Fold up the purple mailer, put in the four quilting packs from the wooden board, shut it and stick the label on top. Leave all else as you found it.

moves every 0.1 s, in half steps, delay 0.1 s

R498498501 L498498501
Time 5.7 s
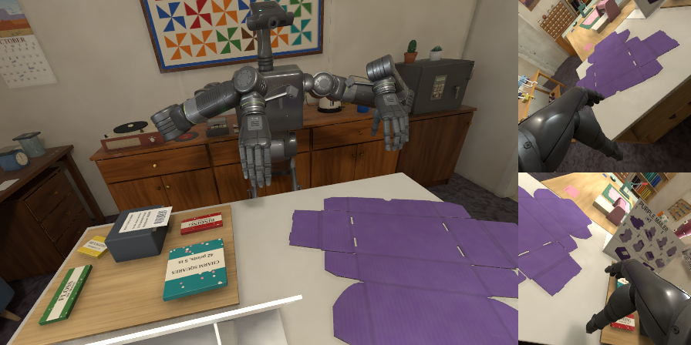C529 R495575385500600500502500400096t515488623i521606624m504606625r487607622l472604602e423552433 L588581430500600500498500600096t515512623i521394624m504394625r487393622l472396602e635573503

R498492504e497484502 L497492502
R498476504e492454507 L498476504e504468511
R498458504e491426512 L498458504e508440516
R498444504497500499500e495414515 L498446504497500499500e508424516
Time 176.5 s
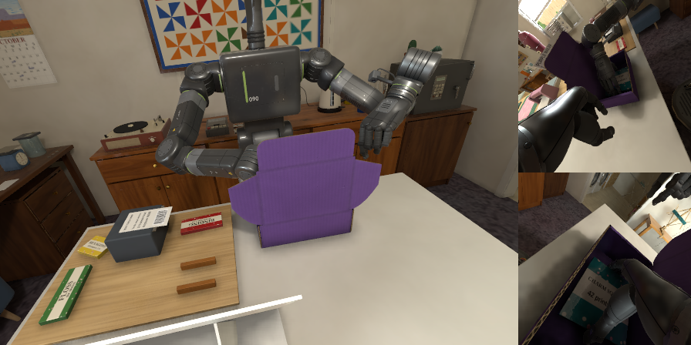C529 R515612379501600500598499518096t516475617i521617619m505615621r487614619l472605602e428573414 L566574395500600500586500550013t515473625i515433625m506457574r490460566l479461560e608571462

Rt499498498i500501499m500502499r500502498
Rt500496496i500506495m500506496r500507495l500507495
Rt500493494i500507494m499509493r500510492l500510492
Rt499496496m499509493r500507494
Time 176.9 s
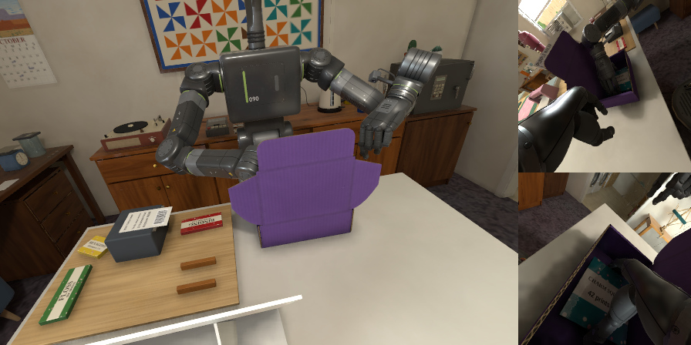C529 R515613379501600500598500518096t516471613i521621615m505619617r487619614l472611597e428573414 L566574394500600500587500550013t515473625i515433625m506457574r490460566l479461560e608571462

Rt499500500i500502499m500503498l500505495
Rl499504496
Ri500499500
Ri500499500
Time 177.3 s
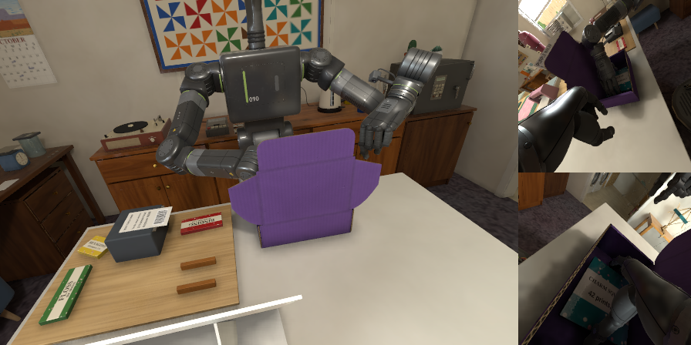C529 R515613379500600500598500518096t515469612i521624613m504624614r487624610l471618591e428573414 L566574394500600500586500550013t515473625i515433625m506457574r490460566l479461560e608571462

Rl500501499
hold
hold
R498464501
R498426504t500498498i500503498m500503498r500503498l499502497e493466481
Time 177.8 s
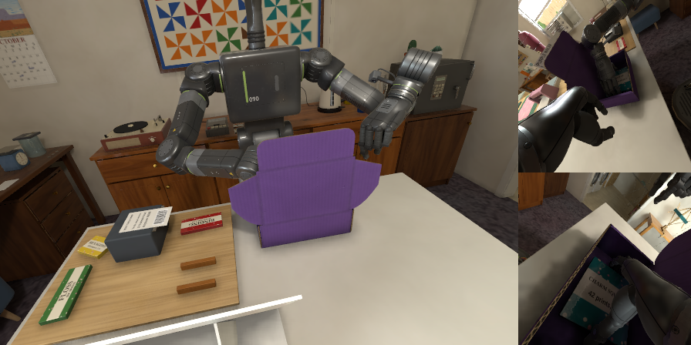C529 R515612379500600500598500518096t515470612i521623613m504624614r487624610l471620589e428573414 L566574394500600500586500550013t515473625i515433625m506457574r490460566l479461560e608571462

R496398505500502500500t500496496i500505495m500505495r500505496l499504495
R489398513500504500500i500504496m500504496
R466418532502514499500t500498498
R436444548502524499500
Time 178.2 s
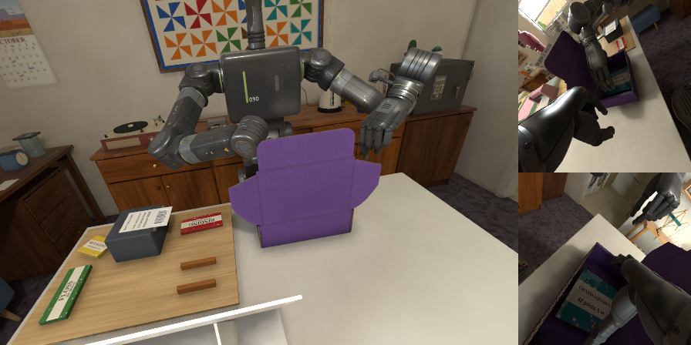C529 R513592382500600500599500514096t515466608i521628608m504629610r487629606l470622587e424565410 L566574394500600500586500550013t515473625i515433625m506457574r490460566l479461560e608571462

R407466540503530498500
R393476520503532498500
R386484501503532498500t500500499
R385490488503532498500
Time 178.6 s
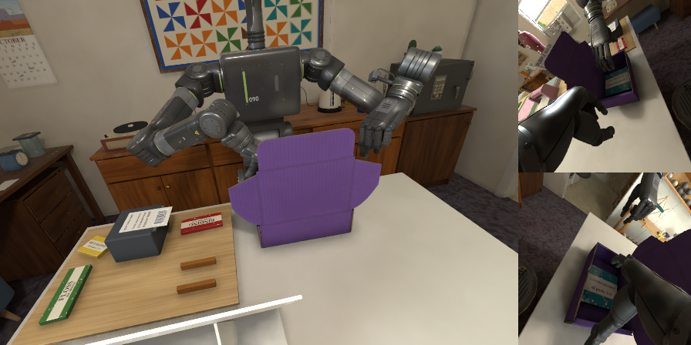C529 R493586387502600501600498491096t515465608i521628608m504629610r487629606l470622587e403564418 L566574395500600500587500550013t515473625i515433625m506457574r490460566l479461560e608571462

R389494478503532498500
R389494476503532498500
R392496472503532498500
R392498467503530498500
